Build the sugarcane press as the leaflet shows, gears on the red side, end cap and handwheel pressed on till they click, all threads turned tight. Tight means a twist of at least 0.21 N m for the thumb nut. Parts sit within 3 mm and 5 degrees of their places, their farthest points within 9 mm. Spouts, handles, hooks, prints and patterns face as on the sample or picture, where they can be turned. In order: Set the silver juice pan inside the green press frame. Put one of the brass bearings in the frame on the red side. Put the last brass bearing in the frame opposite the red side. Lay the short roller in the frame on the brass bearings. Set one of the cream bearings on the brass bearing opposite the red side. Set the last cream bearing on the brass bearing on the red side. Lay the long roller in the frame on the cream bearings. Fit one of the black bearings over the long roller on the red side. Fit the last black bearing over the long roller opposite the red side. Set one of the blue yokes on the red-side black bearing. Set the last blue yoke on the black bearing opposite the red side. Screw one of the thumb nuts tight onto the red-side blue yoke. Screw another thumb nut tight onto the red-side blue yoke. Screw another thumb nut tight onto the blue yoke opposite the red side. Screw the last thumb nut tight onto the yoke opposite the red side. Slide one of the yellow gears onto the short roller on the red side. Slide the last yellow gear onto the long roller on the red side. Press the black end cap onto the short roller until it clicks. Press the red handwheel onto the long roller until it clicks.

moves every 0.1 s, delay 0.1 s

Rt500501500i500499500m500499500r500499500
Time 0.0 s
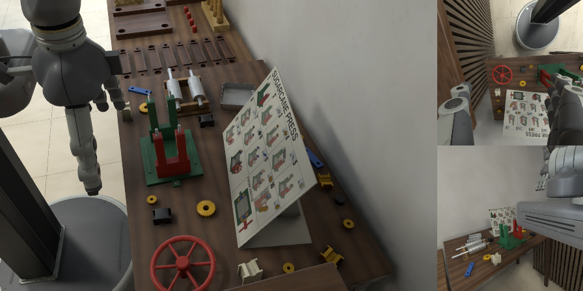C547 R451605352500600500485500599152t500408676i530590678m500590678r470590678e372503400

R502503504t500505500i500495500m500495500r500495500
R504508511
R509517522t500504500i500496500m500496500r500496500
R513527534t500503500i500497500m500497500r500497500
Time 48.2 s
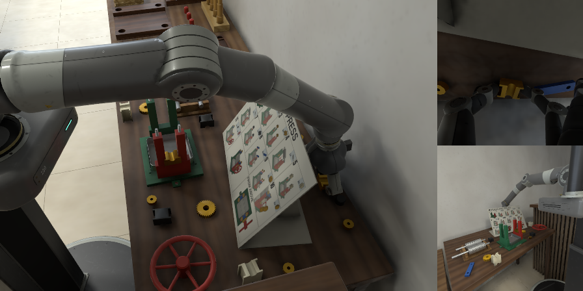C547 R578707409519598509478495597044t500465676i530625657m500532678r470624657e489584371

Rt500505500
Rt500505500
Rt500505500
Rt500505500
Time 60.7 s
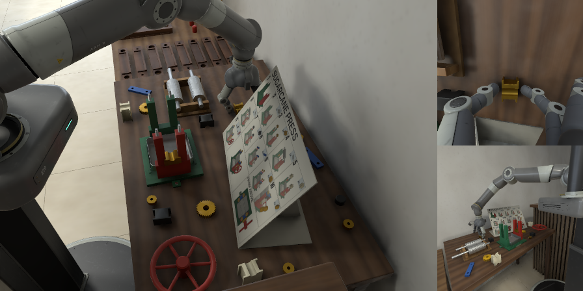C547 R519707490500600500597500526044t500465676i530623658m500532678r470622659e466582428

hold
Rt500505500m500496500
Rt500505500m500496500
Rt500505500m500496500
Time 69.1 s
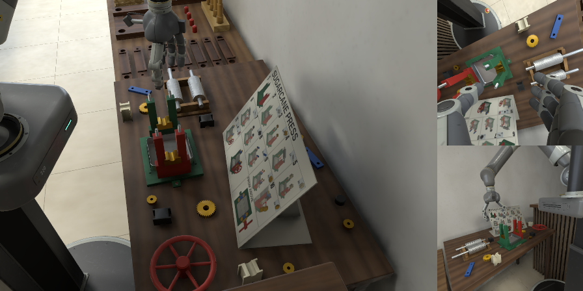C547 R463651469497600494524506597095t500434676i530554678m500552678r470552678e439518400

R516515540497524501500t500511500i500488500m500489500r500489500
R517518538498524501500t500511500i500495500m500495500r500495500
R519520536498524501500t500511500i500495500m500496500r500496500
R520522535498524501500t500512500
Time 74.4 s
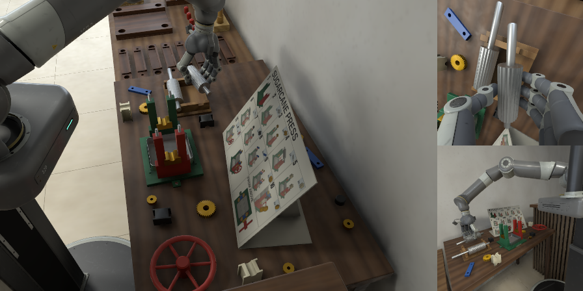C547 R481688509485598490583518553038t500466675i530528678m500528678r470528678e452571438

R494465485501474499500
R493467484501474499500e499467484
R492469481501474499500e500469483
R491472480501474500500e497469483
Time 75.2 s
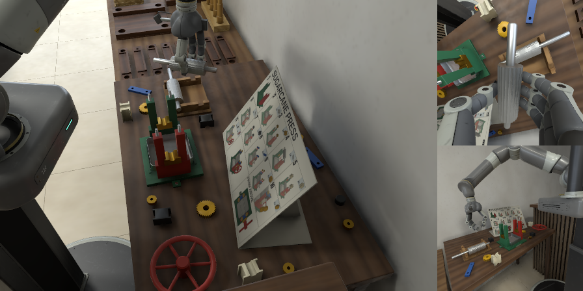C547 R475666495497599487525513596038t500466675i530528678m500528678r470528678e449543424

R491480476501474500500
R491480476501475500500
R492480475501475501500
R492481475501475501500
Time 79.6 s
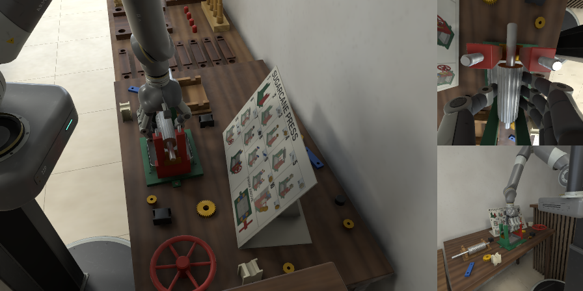C547 R462682435499600501404500474038t500466675i530527678m500528678r470528678e457526386

R501510499
R500505500
R499501499
R498499500
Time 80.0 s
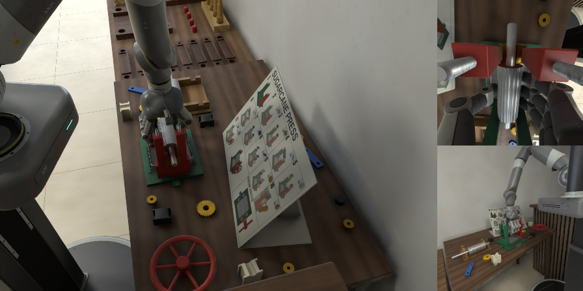C547 R462687434499600501404500474038t500466675i530527678m500528678r470528678e460530389

R500497500
hold
hold
hold
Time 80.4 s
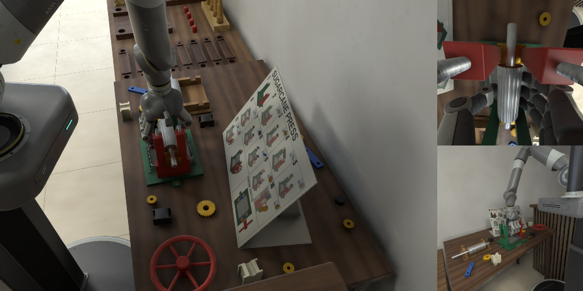C547 R462689435499600501403500474038t500466675i530527678m500528678r470528678e460530390

R499500500t500522493i500488497m500488497r500488497
R499501500t500508498i500496499m500496499r500496499
Rt500499500i500501500m500501500r500501500
Rt500498500i500502500m500502500r500502500
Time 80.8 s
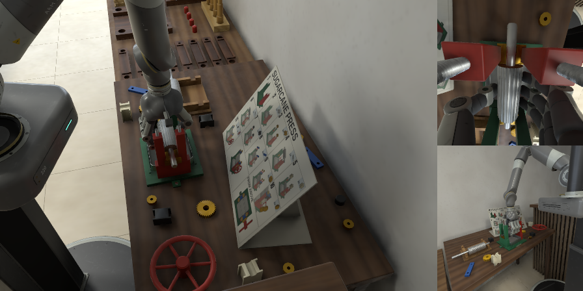C547 R462689435500600501404500474038t500466675i530528678m500528678r470528678e460531391

Rt500497500i500503500m500503500r500503500
R499499499t500496500i500504500m500504500r500504500
R499496499t500494500i500508500m500507500r500508500
R500491499i500506500r500506500
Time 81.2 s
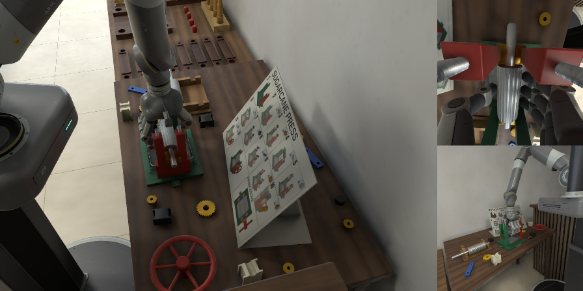C547 R462688434500600501404500474047t500462675i530532678m500532678r470532679e460530391

R499484499t500498501
R497479500t500502501
R493474499
R487471499499500500500t500502500
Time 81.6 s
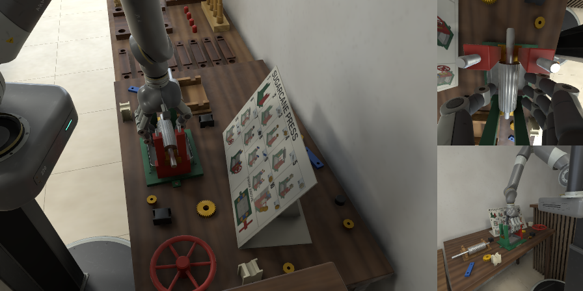C547 R461681434500600501404500474054t500459676i530537678m500537678r470537679e457526386

R474469499
R460470500
R451480503
R447492507
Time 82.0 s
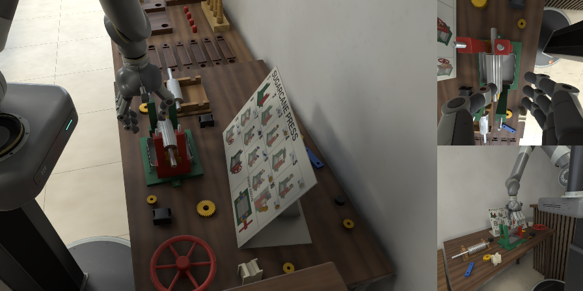C547 R448668434501600501403501474053t500461676i530537678m500537678r470537679e445516381

R450501517
R455506528500501501500
R466510540
R478512548
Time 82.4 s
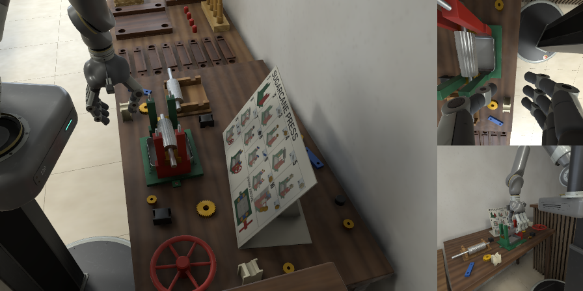C547 R427669444500600500403500475053t500461676i530537678m500537678r470537679e437514392

R488516552
R493519551500500500500
R494524549
R495528545
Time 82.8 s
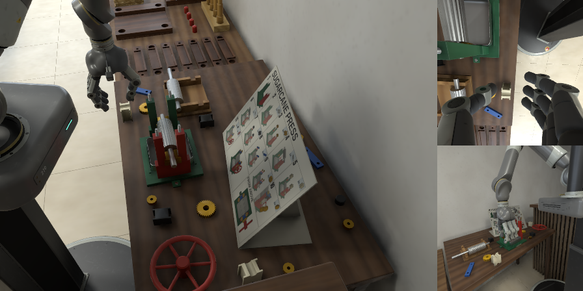C547 R422675463500600500403500475053t500461676i530537678m500537678r470537679e441525411

R496528536
R497524526
R498518515
R499512507
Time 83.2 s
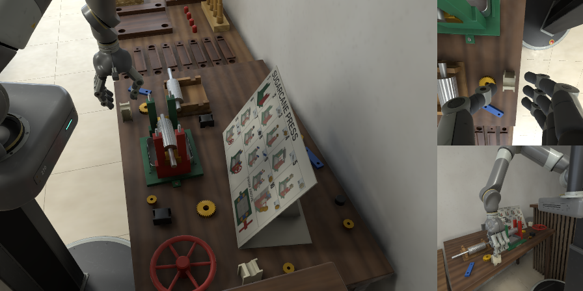C547 R420688480500600499403500475053t500461676i530537678m500537678r470537679e443538426

R500507502
R500503500
hold
hold
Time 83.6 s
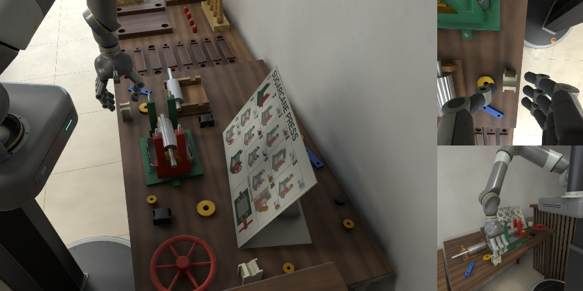C547 R420691482500600500403500475053t500461676i530537678m500537678r470537679e442541429

hold
R500507500t500503499i500498499m500499499r500498499
R500515500t500511498i500494499m500494499r500493499
R501519500t500503500i500498500m500499500r500498500
R501518500t500511498i500494499m500494500r500493499
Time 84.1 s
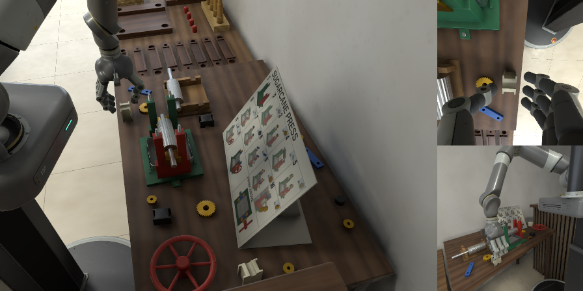C547 R420694482500600500403500475048t500464675i530535678m500535678r470535678e442543431

R500514499t500498501i500499500m500499501r500499500
R499509500
R500505500t500496501
R500503500
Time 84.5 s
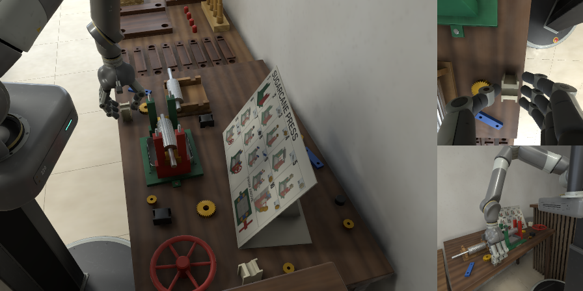C547 R420700482500600500403500475042t500467675i530532678m500532678r470531678e442548434

R500502500r500501500
hold
hold
hold
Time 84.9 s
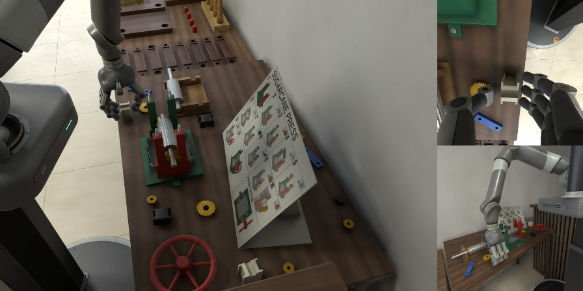C547 R420702482500600500403500475044t500466676i530532678m500533678r470532678e442548435

Rt500505500i500496500m500494499r500496500
hold
Ri500496500m500495500r500496500
Rt500505500i500496500m500496500r500496500
Rt500505500i500496500m500496500r500496500
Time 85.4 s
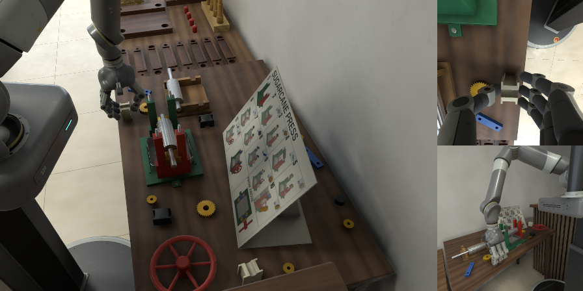C547 R420702482500600500403500475035t500470676i530528678m500528678r470529678e442548435

Ri500496500m500496500r500496500
Rt500504499i500499500m500498500r500499500
Rt500514495i500495498m500492498r500495498
R501498500500501500500t500522491i500491497m500488496r500491497
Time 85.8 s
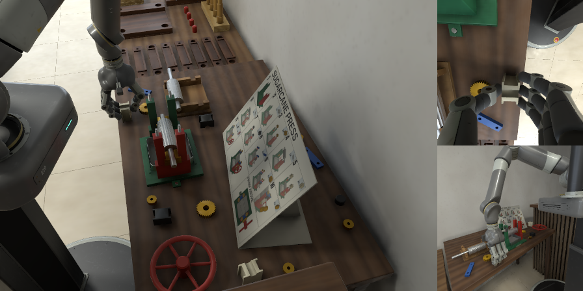C547 R420701482500600500403500475030t500473676i530525678m500526678r470525678e442548435

R502496500500502500500t500518493i500492497r500492497
R507489500500506500500i500491498m500487496r500492498
R516479501500512500500t500515495
R525470501500517500500t500514495i500492498r500493498
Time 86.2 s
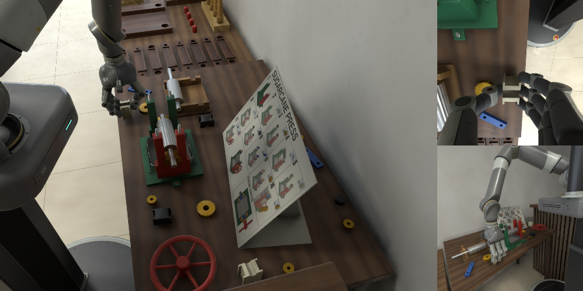C547 R422698482500600500402500482027t500476675i530524677m500526678r470523677e443547433

R530467501500521500500m500488497
R531467500500523500500t500513496i500493498r500494499
R529467499500523501500t500512496i500494498m500489497r500495499
R526467498500523501500
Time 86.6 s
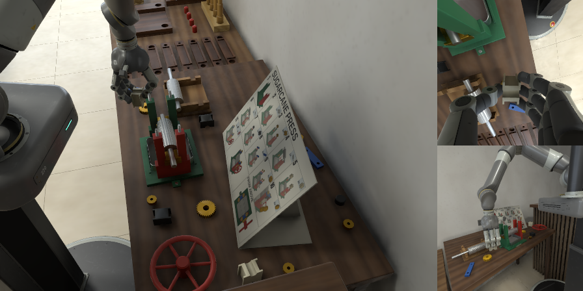C547 R435684482500600501401500514028t500475675i530524677m500526678r470523677e446538423

R524467496499524500500t500511497m500490497
R520466494499524500500i500495499r500496499
R516465491500524500500t500510497
R514464488500523500500m500491497
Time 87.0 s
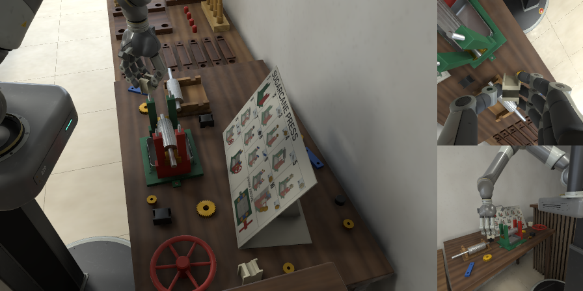C547 R445669480500600500413500549028t500475675i530524678m500526678r470523677e446529413

R512464485499523500500t500510497i500496499r500497499
R509465482499523500500t500509497
R508466479500524500500
R510470472500524500500
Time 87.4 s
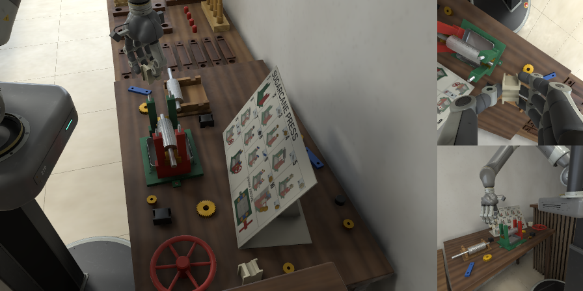C547 R449653473500600500435500576028t500475675i530524678m500526678r470523677e439519402

R513478465499523500500
R514490464499521500500
R514502469499517500500
R511508478500512500500
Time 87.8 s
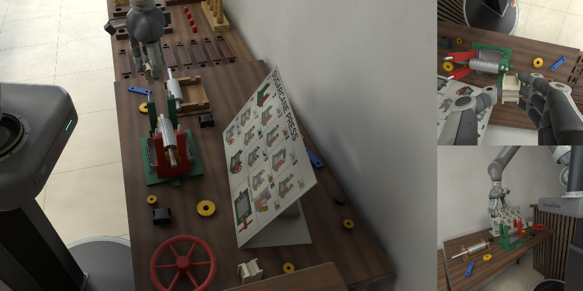C547 R455646458500600500465500594028t500474675i530524678m500526678r470523677e431510390

R506508489500507501500
R502505496499503500500
R501503499
hold
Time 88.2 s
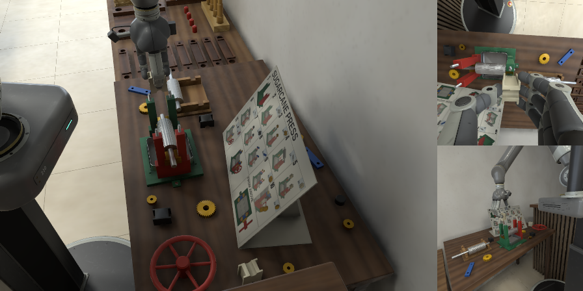C547 R457649454500600500474500597028t500474675i530524678m500526678r470523677e431510389

hold
hold
R500508498501500501500
R500516497503501501500
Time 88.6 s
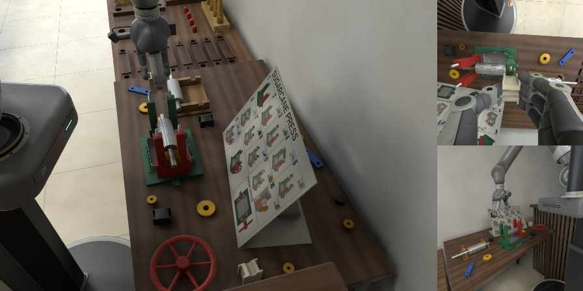C547 R457649454500600500474500596028t500474675i530524678m500526678r470523677e431510389

R501518498502501501500
R500516499
R499512500
R500507500
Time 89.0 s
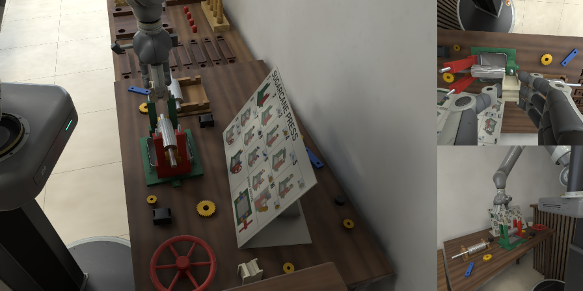C547 R457657453499600502475498597028t500474675i530524678m500526678r470523677e436513391

R500504499
R500502499
R500501500
hold
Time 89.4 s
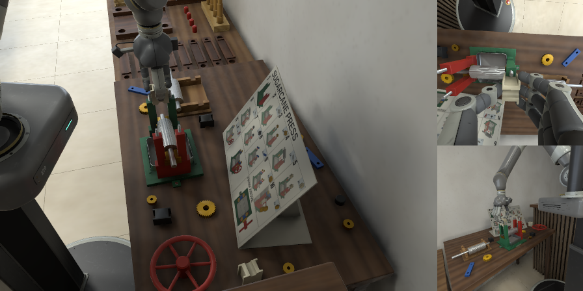C547 R458659453499600502475498597028t500474675i530524678m500526678r470523677e437514392

hold
hold
R500507500
R500517499
R500529500
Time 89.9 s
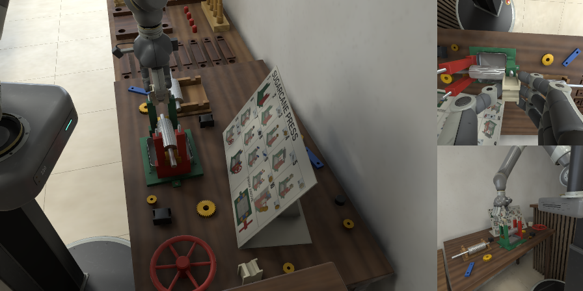C547 R458660453499600502475498597028t500474675i530524678m500526678r470523677e438514393

R499535500
R499530499
R500520499
R500512500
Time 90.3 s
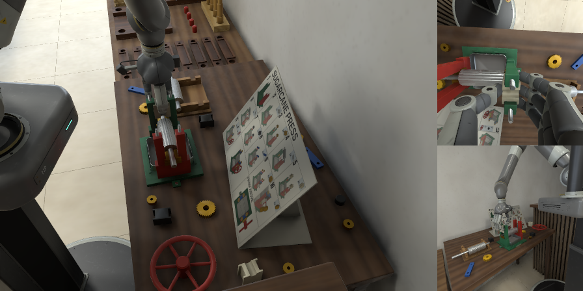C547 R458673453498600502475498597028t500474675i530524678m500526678r470523677e444521400

R500507500
R500504500
R500503500
hold
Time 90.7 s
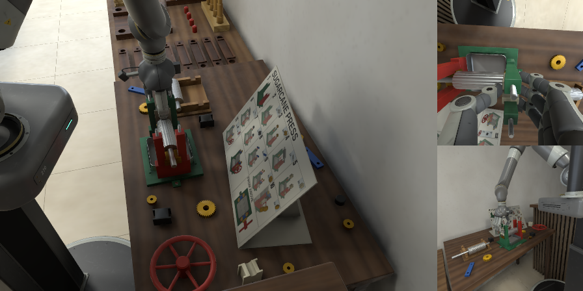C547 R458677453499600502475498597028t500474675i530524678m500526678r470523677e445523403

hold
hold
R499500499t500504499i500498500m500495499r500499500
R500501499t500501500i500499500m500499500r500499500
Rt500499500i500502500m500502500r500502500
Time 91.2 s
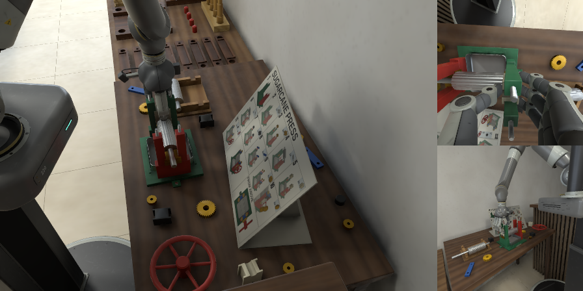C547 R457678453499600502475498597029t500474676i530524678m500526678r470524678e445524403

R500500500t500497500i500503500m500503500r500503500
R500496500t500496500i500504500m500504500r500504500
R500491500t500493500i500507500m500506500r500507500
R499484502m500504500
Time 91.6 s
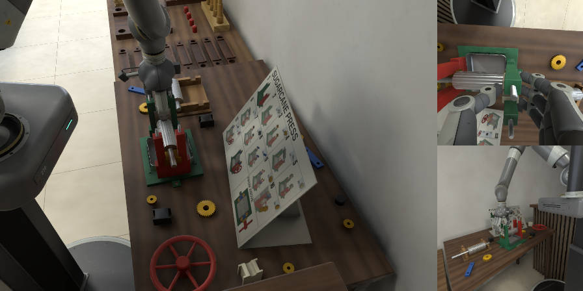C547 R458677453499600502475498597035t500471676i530527678m500530679r470527678e445523403

R499477504
R500466504
R501457502
R506455490
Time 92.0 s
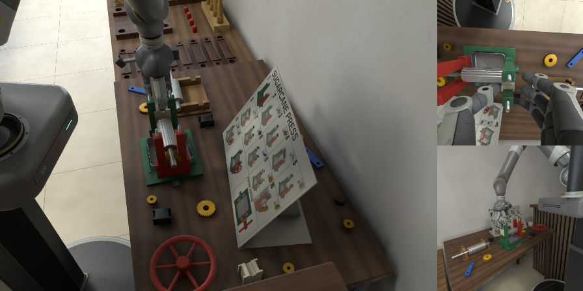C547 R457667455499600502475498597043t500466676i530532678m500533679r470532678e441518397

R512458476500500500500
R517470461500499499500
R519484451500499498500
R520493447500499498500
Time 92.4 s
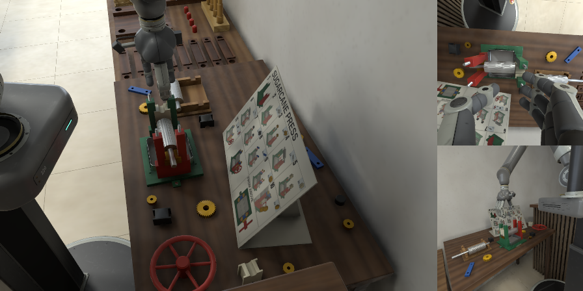C547 R463649442501600503474498596044t500466676i530533678m500533679r470532678e431508383

R520498446500499498500
R520502446500499498500
R520504446500499498500
R521506447500499497500
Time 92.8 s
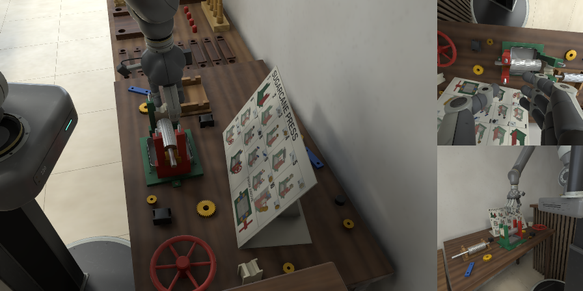C547 R472649419504600504472497596044t500466676i530533678m500533679r470532678e424504373

R521508447500499497500
R522509448500498497500
R522511449500498497500
R522513449500499496500
